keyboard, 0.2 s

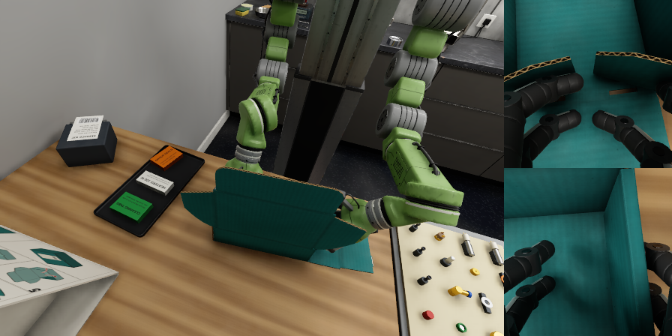R -4 517 318, -17 86 -48, -97 -5 26, 57, tips 19 -36 146, 18 38 147, -18 39 147, -18 -40 147. L 198 517 290, -57 79 21, 33 -1 94, 62, tips 13 66 144, 18 -12 141, -18 -13 142, -18 12 142. Base. Camera 1427, 6 73 68, 100 -9 0

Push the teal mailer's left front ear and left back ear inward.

R> a1 x15 ring 0 2 0 L> d43 r9 s14 i2 q2 x59 thumb 0 -3 -1 index 0 1 0 ring 0 -1 0 B 0 0 -0.1
